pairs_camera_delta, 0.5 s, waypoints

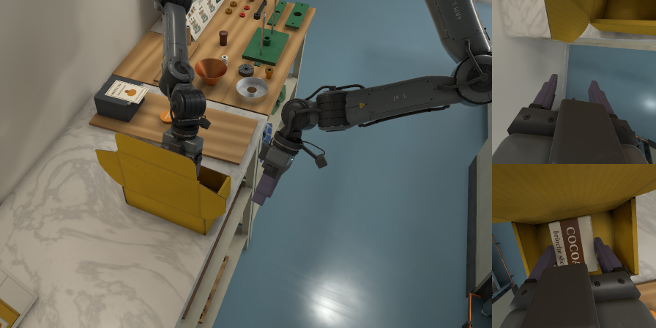R -181 32 1253, -20 86 47, -92 -33 22, 77. L 40 72 1118, -39 87 29, 30 -18 94, 62. Base. Camera 1078, 5 -65 -75

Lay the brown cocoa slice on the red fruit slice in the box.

R: position x=-3 y=+38 z=+44 rotation rx=+0.1 ry=+0.3 rz=+0.3 grip=-4 | L: position x=+0 y=+0 z=+0 | base forward=+0 left=+0 turn_left=+0.0
